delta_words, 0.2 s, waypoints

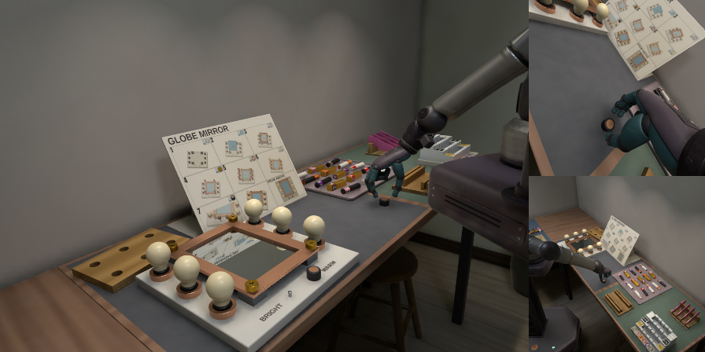R 328 398 1022, 0 100 0, -98 0 20, 39, tips 15 20 125, 24 74 126, 7 74 126, -10 40 66, -22 39 60. Base. Camera 436, -2 31 95, 100 6 0

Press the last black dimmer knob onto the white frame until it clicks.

R left 1 near 1t500500500i500500500m500500500r500500499l500500500
